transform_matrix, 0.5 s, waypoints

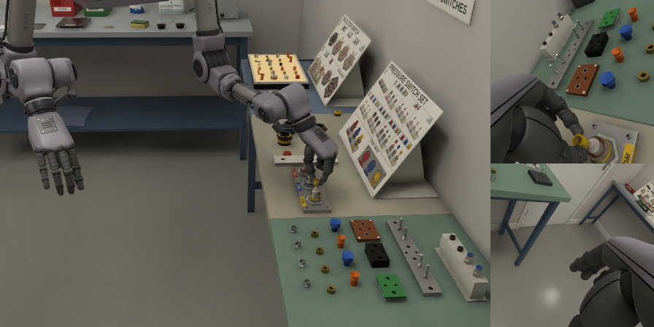R 351 -300 214, 0 0 -100, 100 0 0, 96, tips 15 -12 123, 26 105 124, 5 106 125, -16 106 122, -40 102 103. L 495 307 81, -1 0 -100, -94 -33 1, 1, tips 15 -36 125, 22 -61 125, 5 -43 68, -12 -41 60, -27 -39 55. Base. Camera 1361 -521 781, -72 49 -49, 56 83 1
right matrix: -0.001 1.000 0.001 0.351 1.000 0.001 -0.001 -0.300 -0.001 0.001 -1.000 0.214; gripper: 0.096; thumb: 0.015 -0.012 0.123; index: 0.026 0.105 0.124; middle: 0.005 0.106 0.125; ring: -0.016 0.106 0.122; little: -0.040 0.102 0.103
left matrix: 0.330 -0.944 -0.012 0.495 -0.944 -0.330 0.001 0.307 -0.005 0.011 -1.000 0.081; gripper: 0.001; thumb: 0.015 -0.036 0.125; index: 0.022 -0.061 0.125; middle: 0.005 -0.043 0.068; ring: -0.012 -0.041 0.060; little: -0.027 -0.039 0.055
base: 0.000 0.000 0.000

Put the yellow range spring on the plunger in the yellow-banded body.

right matrix: -0.004 1.000 0.000 0.350 1.000 0.004 -0.002 -0.300 -0.002 0.000 -1.000 0.214
left matrix: 0.326 -0.945 -0.008 0.499 -0.945 -0.326 0.001 0.305 -0.003 0.007 -1.000 0.075; gripper: 0.000; thumb: 0.017 -0.042 0.123; index: 0.022 -0.056 0.124; ring: -0.011 -0.041 0.060; little: -0.027 -0.038 0.055
